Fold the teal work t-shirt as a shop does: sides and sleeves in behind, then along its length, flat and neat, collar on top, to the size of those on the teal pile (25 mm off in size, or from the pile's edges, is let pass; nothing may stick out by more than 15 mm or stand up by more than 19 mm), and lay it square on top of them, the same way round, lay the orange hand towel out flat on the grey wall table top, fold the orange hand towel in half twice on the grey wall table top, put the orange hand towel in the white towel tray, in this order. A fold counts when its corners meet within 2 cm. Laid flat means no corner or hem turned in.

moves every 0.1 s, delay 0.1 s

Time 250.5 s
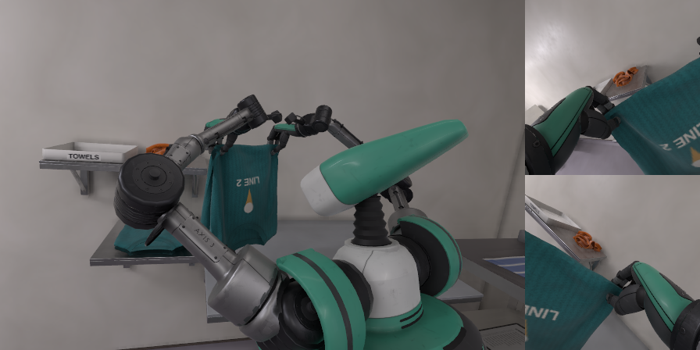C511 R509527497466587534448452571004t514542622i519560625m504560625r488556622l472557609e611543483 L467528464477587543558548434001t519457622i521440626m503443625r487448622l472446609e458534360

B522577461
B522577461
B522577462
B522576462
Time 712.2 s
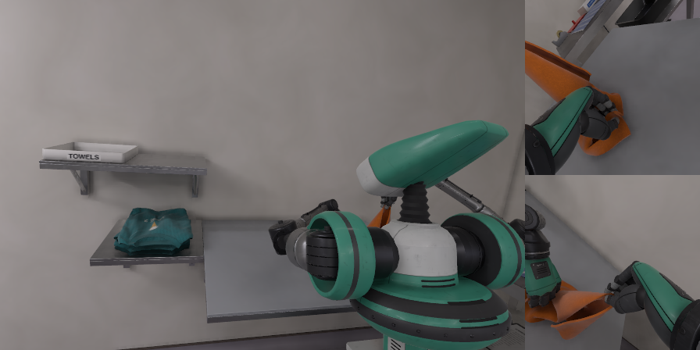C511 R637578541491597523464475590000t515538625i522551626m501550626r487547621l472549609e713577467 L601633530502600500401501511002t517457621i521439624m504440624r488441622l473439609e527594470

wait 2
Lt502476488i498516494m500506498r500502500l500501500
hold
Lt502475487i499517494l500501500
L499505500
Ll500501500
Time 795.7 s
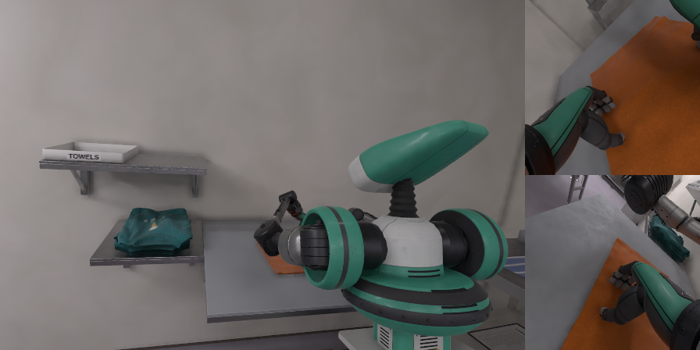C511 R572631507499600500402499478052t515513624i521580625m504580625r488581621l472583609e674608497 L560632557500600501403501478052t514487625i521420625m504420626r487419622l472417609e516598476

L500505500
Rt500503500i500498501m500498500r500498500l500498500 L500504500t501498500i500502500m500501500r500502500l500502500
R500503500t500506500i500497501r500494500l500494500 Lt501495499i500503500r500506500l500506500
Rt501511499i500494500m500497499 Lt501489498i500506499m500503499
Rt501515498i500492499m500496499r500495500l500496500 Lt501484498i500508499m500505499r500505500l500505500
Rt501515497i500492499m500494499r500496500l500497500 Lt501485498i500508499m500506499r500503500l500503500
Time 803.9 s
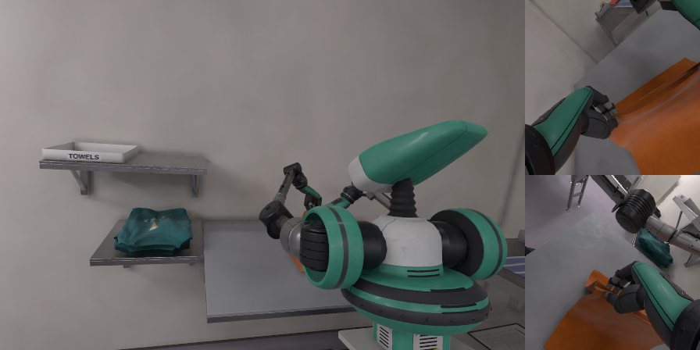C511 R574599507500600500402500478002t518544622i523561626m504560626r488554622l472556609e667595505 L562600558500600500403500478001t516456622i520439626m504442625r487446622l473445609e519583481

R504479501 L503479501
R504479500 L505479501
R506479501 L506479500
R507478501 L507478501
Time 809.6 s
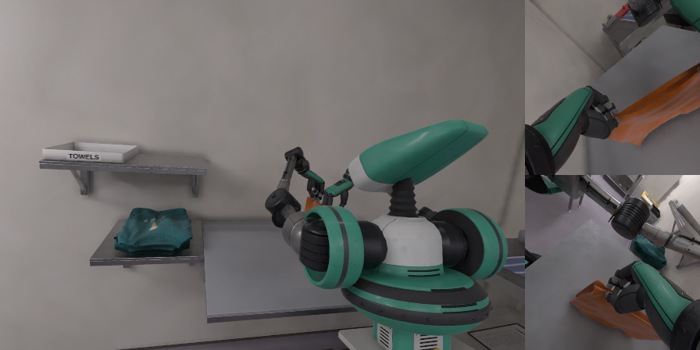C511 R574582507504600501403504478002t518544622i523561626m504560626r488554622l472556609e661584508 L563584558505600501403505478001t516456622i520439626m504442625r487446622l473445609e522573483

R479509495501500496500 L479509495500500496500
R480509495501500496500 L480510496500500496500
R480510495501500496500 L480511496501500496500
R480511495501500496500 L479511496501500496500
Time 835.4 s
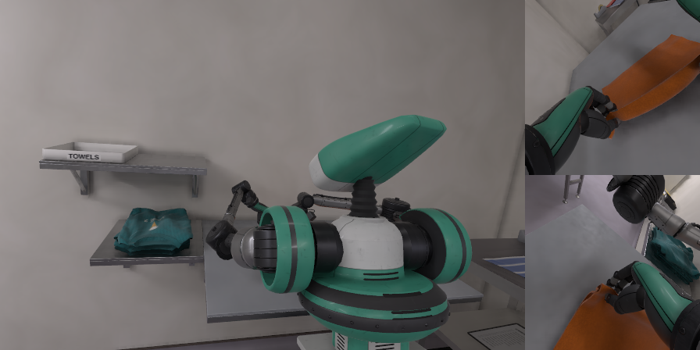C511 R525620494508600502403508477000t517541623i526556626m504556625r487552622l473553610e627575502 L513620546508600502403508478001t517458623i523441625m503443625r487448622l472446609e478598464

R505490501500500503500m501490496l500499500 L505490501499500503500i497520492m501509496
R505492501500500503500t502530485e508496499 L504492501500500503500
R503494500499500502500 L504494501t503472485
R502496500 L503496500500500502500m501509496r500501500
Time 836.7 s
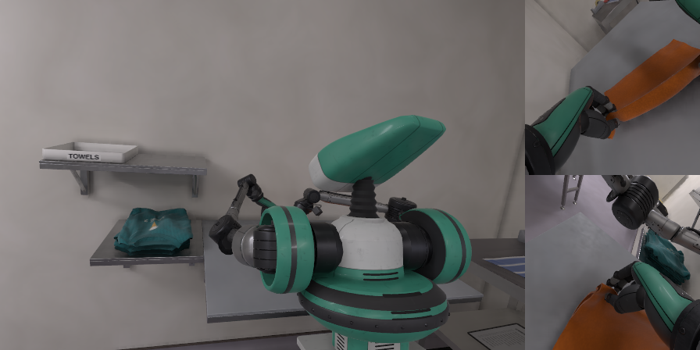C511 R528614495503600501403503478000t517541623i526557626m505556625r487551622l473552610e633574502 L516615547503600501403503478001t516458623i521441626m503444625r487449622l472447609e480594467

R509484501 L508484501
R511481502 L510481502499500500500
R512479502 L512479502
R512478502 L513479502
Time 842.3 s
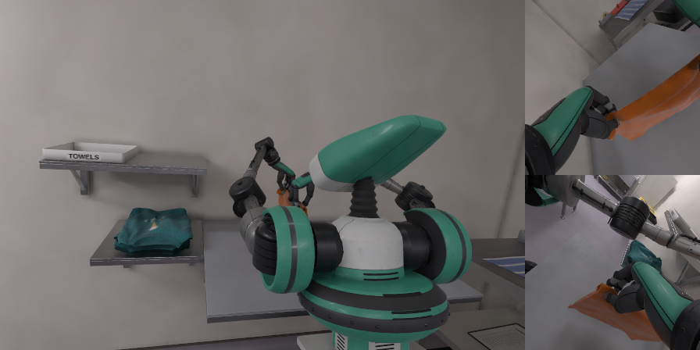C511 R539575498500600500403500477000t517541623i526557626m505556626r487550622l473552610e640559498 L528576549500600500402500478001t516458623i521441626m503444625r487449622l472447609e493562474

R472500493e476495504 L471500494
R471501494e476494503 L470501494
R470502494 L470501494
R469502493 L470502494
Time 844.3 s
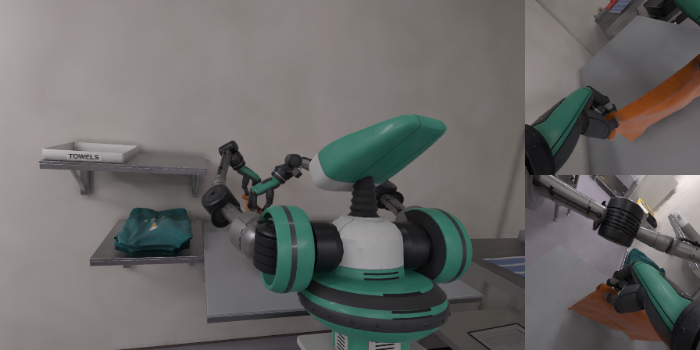C511 R505582490498600500403498477000t517541623i526557626m505556626r487550622l473552610e609556499 L493583541499600500402499478001t516458623i521441626m503444625r487449622l472447609e473569465

R508510501499500503500 L508510501500500502500
R512511502499500504500i493480492 L511512502500500502500
R515511502499500505500 L514511503500500503500
R519510503499500506500i496479491m500490495r501499500 L518510503500500503500
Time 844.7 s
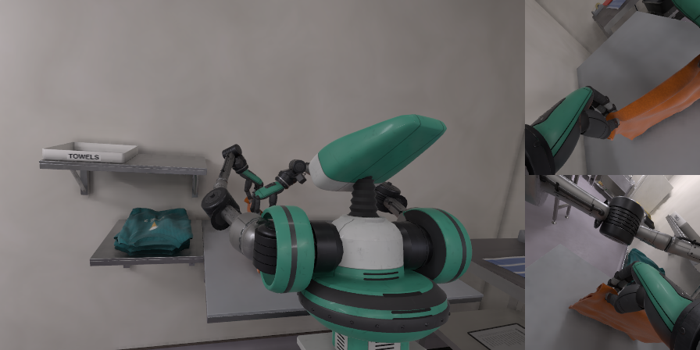C511 R508586490494600498403493478000t515542623i520558626m504556625r487550622l473552610e614560501 L496587542496600500403496478001t516458623i521441626m503444625r487449622l472447609e473571466

R521510504499500506500l500499500 L521509503500500504500
R522509504499500506500i503477490m501490495 L522508503500500504500e505501503
R522509504498500505500 L522509504500500504500
R521509504498500506500e529513497 L520509504500500504500
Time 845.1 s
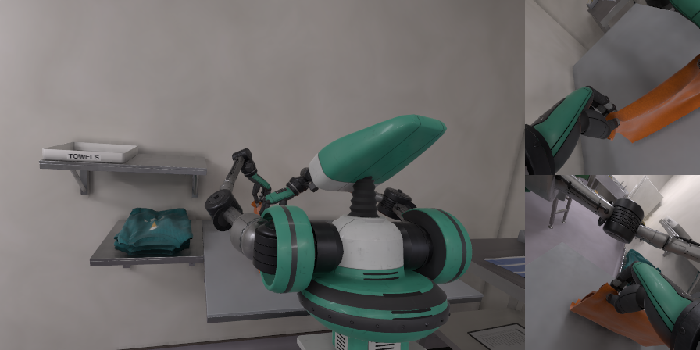C511 R516591492485599497404485478000t514542623i518559626m504556625r488550622l473551610e625567502 L504591544491600499403491478001t516458623i521441626m503444625r487449622l472447609e476573467

R520509504498500506500 L521509504500500504500
R520509503499500506500t505530485 L520509503501500504500m501509496
R520510503498500506500 L520510503501500504500
R520510503498500506500 L519510503500500503500
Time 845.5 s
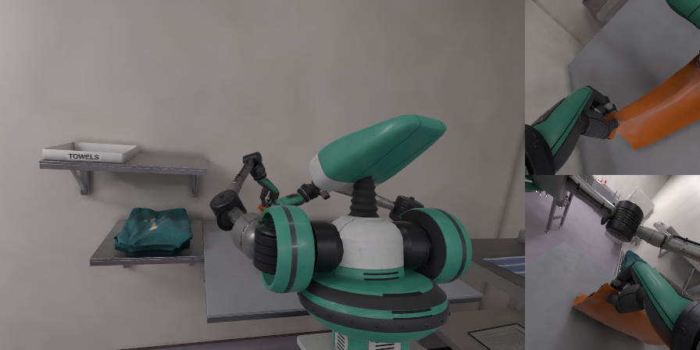C511 R524594494477597495405476478000t514542623i518559627m504556626r488550622l473551610e637572501 L512595546485599499404485478001t516458623i521441626m503444625r487449622l472447609e479574469

R519512504498500506500 L519511503500500503500
R518512503499500506500 L519512503500500504500t503471485i499520492
R518514503499500506500 L518514503500500504500
R518514503499500506500 L517514503500500504500l500501500
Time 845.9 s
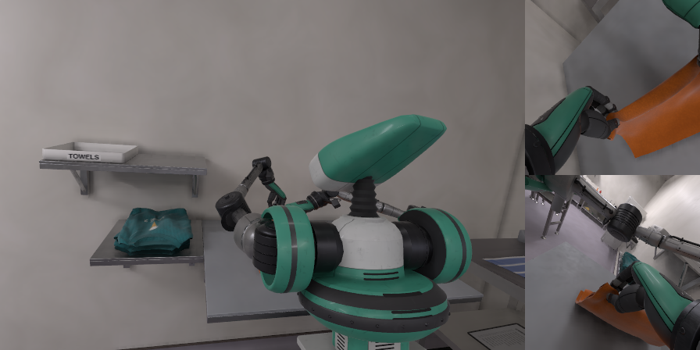C511 R531599496469595493408468479000t514543623i518559627m504556626r488550622l473551610e648579497 L519600548480598499405480478000t517459623i523442626m503444625r487449622l472447609e483575471

R518515503498500506500 L517515503501500503500m501509496r500501500
R517515503498500506500 L517515503501500504500
R516516503498500506500 L516515503500500504500
R516516503499500507500e520511485 L516515502500500504500t503470485
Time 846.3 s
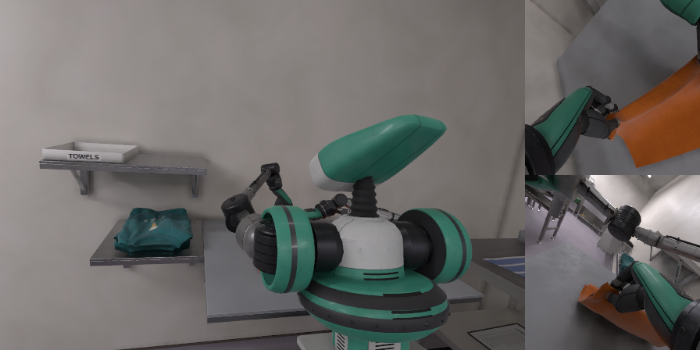C511 R538605497461592490411460480000t514543623i518560627m504557626r488550622l473551610e657586492 L526607549475597499406475478000t517459623i525443626m503445625r487450622l472448609e487577473

R516516503499500507500 L515516502500500503500
R515517503499500506500 L515517502500500503500
R514517503498500506500 L514516503500499504500m501510496
R514518502498500506500 L514517502501500504500i495519492
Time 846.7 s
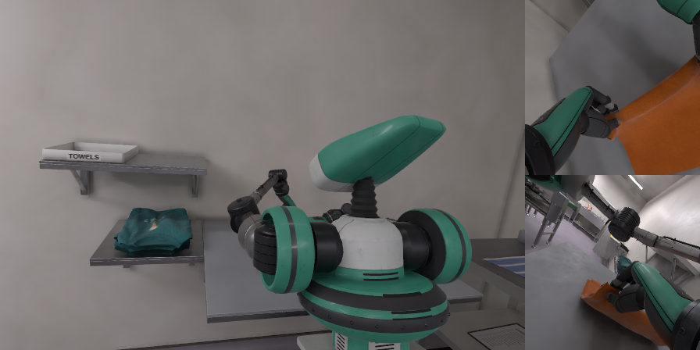C511 R544612499453588489415452480000t514543623i518560627m504557626r488550622l473551610e664591486 L532613550471596498407471478000t517459623i525443626m503445625r487450622l472448609e492579474

R514518502498501507500 L514517502501500504500t503470484
R513517502499500507500 L514517502500500504500l500501500
R513517502499500507500 L513517502500500504500
R514517502498500507500 L514518502500500505500
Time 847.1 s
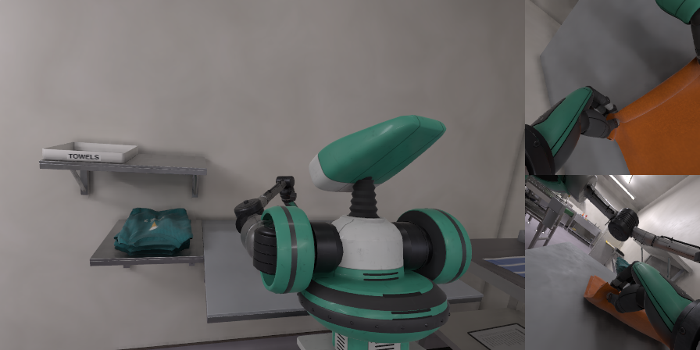C511 R549619500445582487420443481000t514543623i517560627m504557626r488550622l473551610e670596480 L537620551465594498409465477000t515459623i522443626m503445625r487450622l472448609e498580476

R514517502498500508500 L514517502501499505500r500501500
R514515502498500507500 L515514503501499504500e517497503
R515513503499500506500 L516511503500500503500e519493502
R516508503 L517507503e520491502
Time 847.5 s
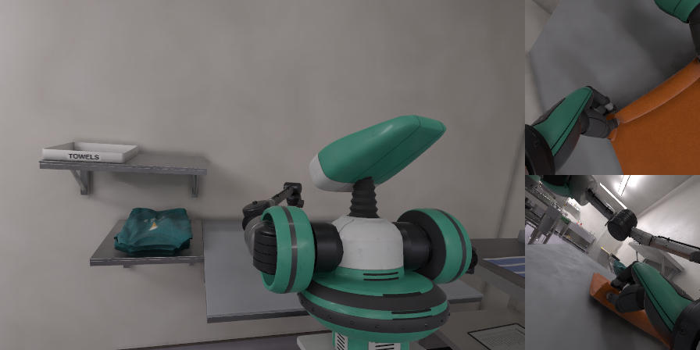C511 R554625501437576485426435483000t514544623i517560627m504557626r488550622l473551610e673601473 L543627553459591498411460476000t515459623i522443626m503445625r487451622l472449609e504581477

R517505503 L516504502e518492501
R513502502 L512501502501500500500e512493502
R508500501 L508500502i498520491
R504500500
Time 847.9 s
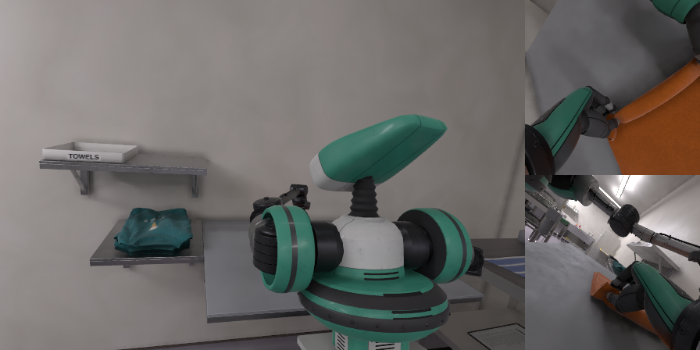C511 R560627502436575485427434483000t514544623i517560627m504557626r488550622l473551610e676601470 L548628554458591498412459477000t515459623i522443626m503445625r487451622l472449609e511578477

hold
Lt503469484i495519492
R500500500
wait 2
L501501500
L502501500t503470484
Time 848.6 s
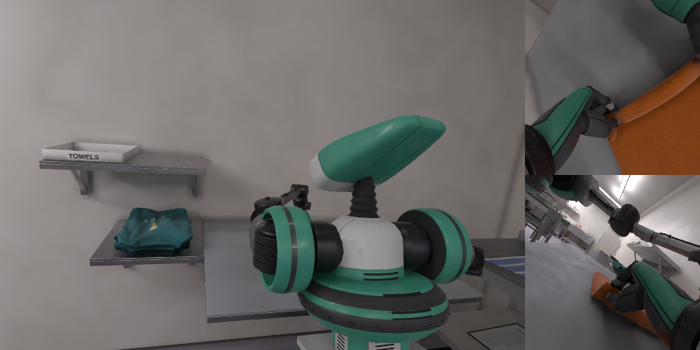C511 R561627502436575485427434483000t514544623i517560627m504557626r488550622l473551610e676600469 L549628554458591498412459477000t516458624i524444626m503445625r487451622l472449609e512577477

L504501500501500500500t502478490i496513494m501506497r500497500l500497500
L505500501502500500500t500493497i497506498m501502499r500494500l499495500
L506499501t499509501i498495500m501493500r500488500l500488500
L508498501502500501500t499505501i498500500m501498500r500494500l500494500
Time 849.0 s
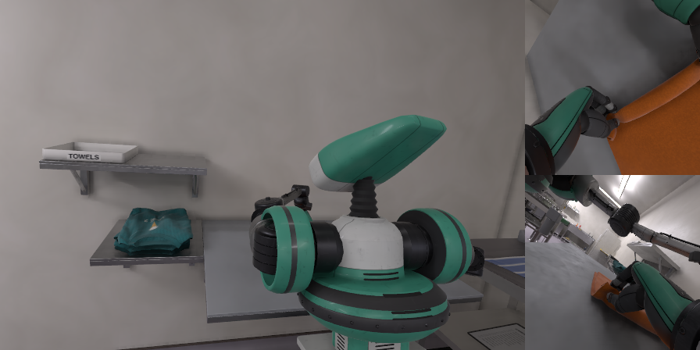C511 R561627502436575485427434483000t514544623i517560627m504557626r488550622l473551610e676600469 L550629554458591499412459476000t515459624i523443626m503445626r487448622l472446609e513578477

L509496502502500500500t500510501i498495499m501493500r500492500l500493500
L510495502502500499500t500515500i498490499m500490500r501491500l500492500
L509493501502500498500t500515499i500490499l500491500e502492501
L508490501502501498500t500507500r500492500l500492500e500490500
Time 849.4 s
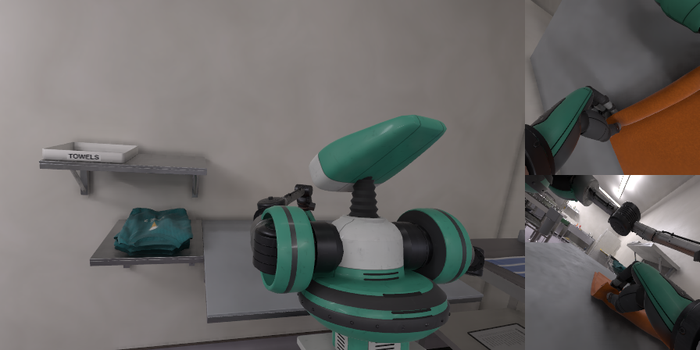C511 R561627502436575485427434483000t514544623i517560627m504557626r488550622l473551610e676600469 L553628555459591501412460475018t515470625i520438625m504437626r487438622l472436609e515577478

L504485501502501497500t500501500e496489501
L503483500501500495500t500498500
L501488500t500498500
L500495500500500498500
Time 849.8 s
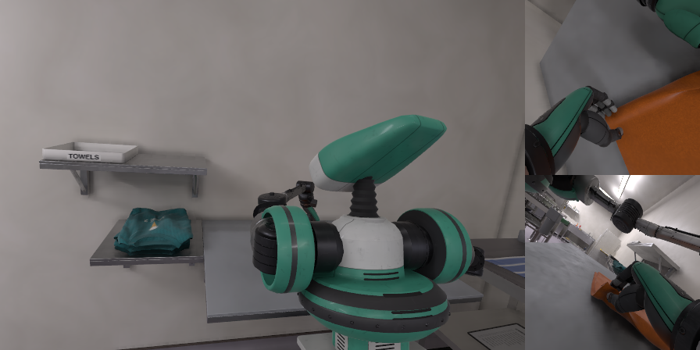C511 R561627502436575485427434483000t514544623i517560627m504557626r488550622l473551610e676600469 L556622556462593504410464475031t515477624i521431625m504431625r487430622l472429609e514573478

hold
hold
hold
L498497499l500499500
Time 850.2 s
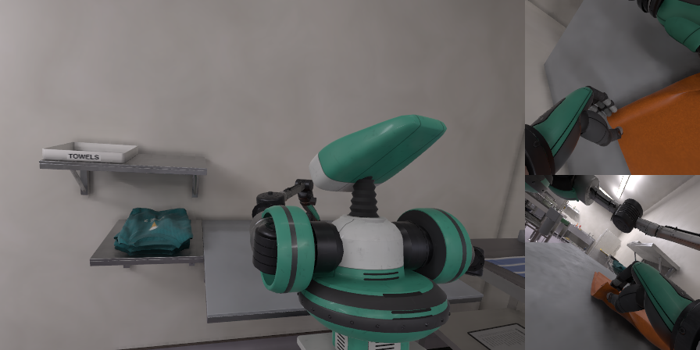C511 R561627502436575485427434483000t514544623i517560627m504557626r488550622l473551610e676600469 L556621556464593504409466475030t515476624i521431625m504431625r487430622l472429609e513573478

L496493498500500499500t500501500i500499501m500499500r500499500
L493487495500500497500
L489482493500501495500t500502500i500498500m500498500r500498500l500498500e474493499
L485480489499501493500e466493497
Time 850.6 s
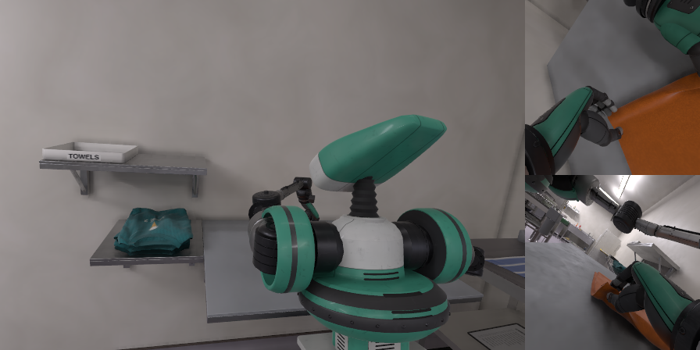C511 R561627502436575485427434483000t514544623i517560627m504557626r488550622l473551610e676600469 L555618555466594504408468475032t515477624i521430626m504430625r487429622l472428609e510572477

L481481486499501492500t500502500m500498500l500498500
L479486482499500492500i500499500m500498500r500499500
L477491479499500492500t500502500i500498500m500498500r500498500l500498500
L476495475499500491500
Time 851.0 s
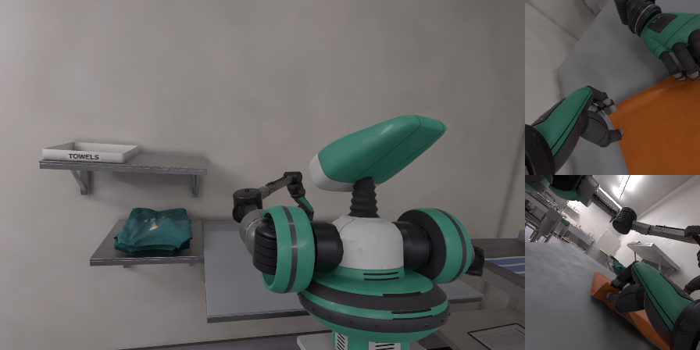C511 R561627502436575485427434483000t514544623i517560627m504557626r488550622l473551610e676600469 L548611548476597504405478476035t515478624i521428625m504428625r487427622l472426609e494571475

L475496472499501491500t500502500i500498500m500498500r500498500l500498500
L475497469499501491500
L475497467499501491500t500502500i500498500m500498500r500498500l500498500e457508475
L477498466499500491500e459508472
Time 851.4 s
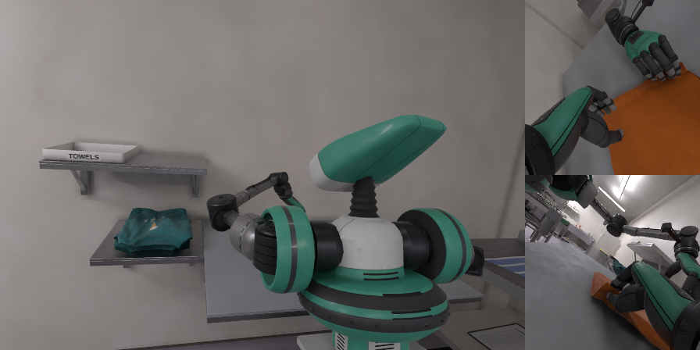C511 R561627502436575485427434483000t514544623i517560627m504557626r488550622l473551610e676600469 L539610536489599505403490477039t515480624i521426625m504426626r487425622l472424609e476576467

L479498465499500492500t500502500i500498500m500498500r500498500l500498500
L482499465499500492500
L485499466499501492500t500502500i500498500m500498500r500498500l500498500
L489501466499501491500
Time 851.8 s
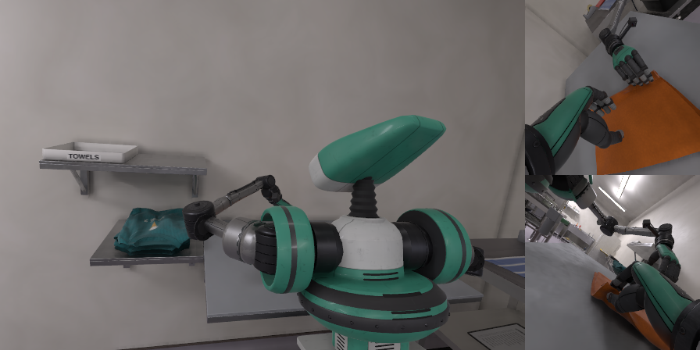C511 R561627502436575485427434483000t514544623i517560627m504557626r488550622l473551610e676600469 L531610522500600505403501477043t514482624i521424625m504424626r487423622l472422609e460579455

L491503466499501491500t501503500i500498500m500498500r500498500l500498500
L493507464499500492500
L494509463499500492500i500498500m500498500r500498500l500498500e479505464
L496513463500500492500t500501500
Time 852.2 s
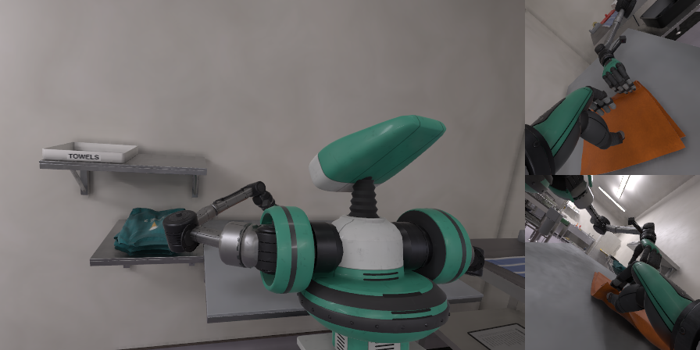C511 R561627502436575485427434483000t514544623i517560627m504557626r488550622l473551610e676600469 L529611508511599505403512478048t515485624i521422625m504422626r487421622l472420609e451584441

L497515464500500492500
L500517467500500492500
L502518471500501493500
L503519478500501494500
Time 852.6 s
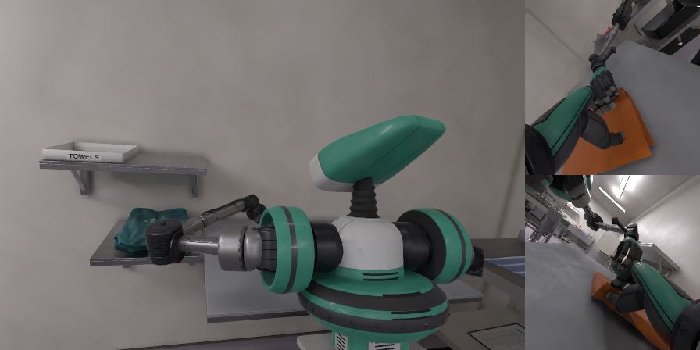C511 R561627502436575485427434483000t514544623i517560627m504557626r488550622l473551610e676600469 L529617494523597506405523478049t515485624i521421625m504421626r487420622l473418609e444585426

L503518484500500495500
L503514490
L502509494501500498500
L501504497
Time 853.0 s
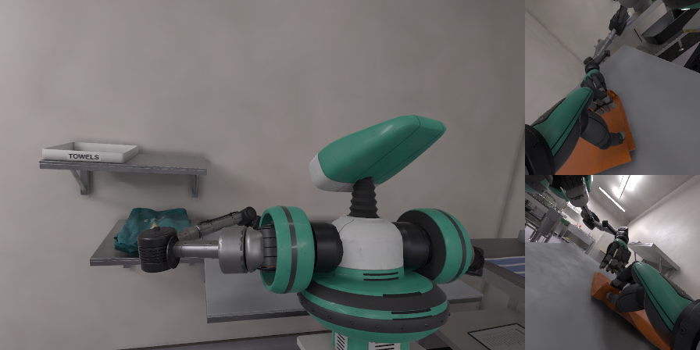C511 R561627502436575485427434483000t514544623i517560627m504557626r488550622l473551610e676600469 L531624488528596506407529479049t515485624i521421625m504421626r487420622l473418609e442587418

hold
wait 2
L500501500
L499503500
L499505499
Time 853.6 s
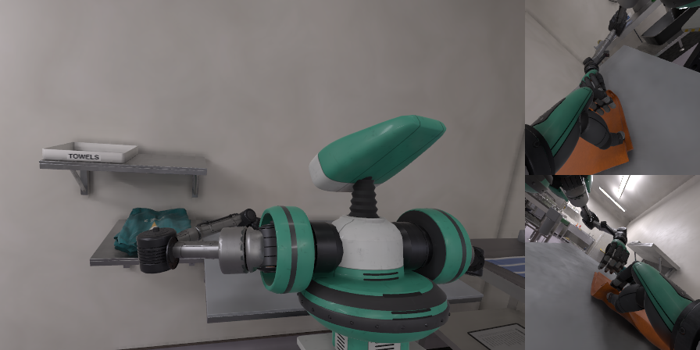C511 R561627502436575485427434483000t514544623i517560627m504557626r488550622l473551610e676600469 L531625487529596507407530479049t515485624i521421625m504421626r487420622l473418609e442587417

L498507498
L498508498
L498508498
L499506499
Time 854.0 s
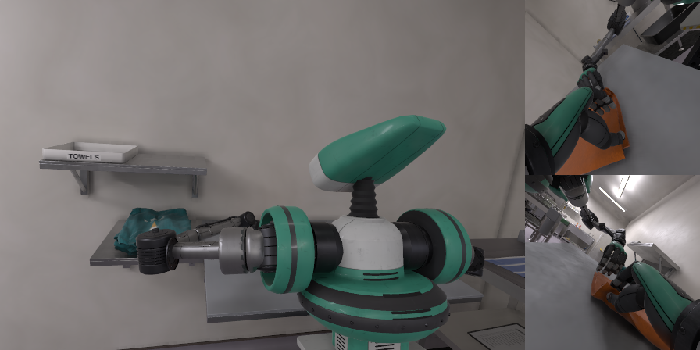C511 R561627502436575485427434483000t514544623i517560627m504557626r488550622l473551610e676600469 L530627487529596507407530479049t515485624i521421625m504421626r487420622l473418609e442588416

L499504499
hold
hold
hold
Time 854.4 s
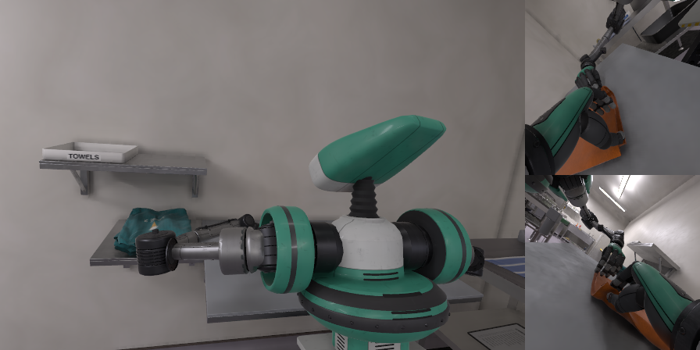C511 R561627502436575485427434483000t514544623i517560627m504557626r488550622l473551610e676600469 L530629487529596507407530479049t515485624i521421625m504421626r487420622l473418609e442588416

hold
L500500500
L501501500
L501502500
hold
L500501500
L501501500
hold
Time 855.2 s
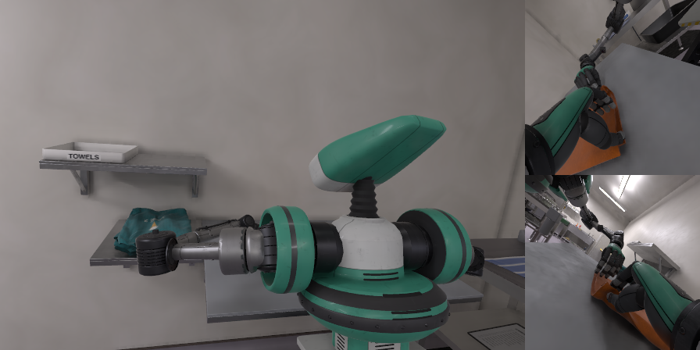C511 R561627502436575485427434483000t514544623i517560627m504557626r488550622l473551610e676600469 L530630487529596507407529479049t515485624i521421625m504421626r487420622l473418609e442588416

L500501500
L500501500t500501500
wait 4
Lt499502500
hold
hold
R501500500
R502500500 L500501500
R503500501
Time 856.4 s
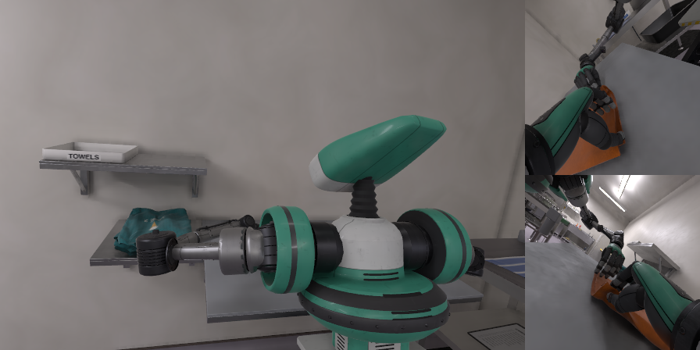C511 R561627502436575485427434483000t514544623i517560627m504557626r488550622l473551610e676600469 L530630487528596507407529479050t515485624i521421625m504421626r487420622l473418609e442588416

R503499501
R503499501
R503499500
R503500500
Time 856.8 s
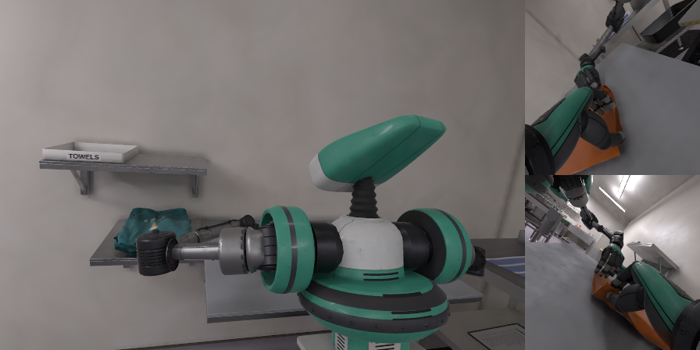C511 R562627503436575485427434483000t514544623i517560627m504557626r488550622l473551610e677600469 L530630487528596507407529479049t515485624i521421625m504421626r487420622l473418609e442588416

R503500501
R503500501 Lt500502501
R503500501
R503500501
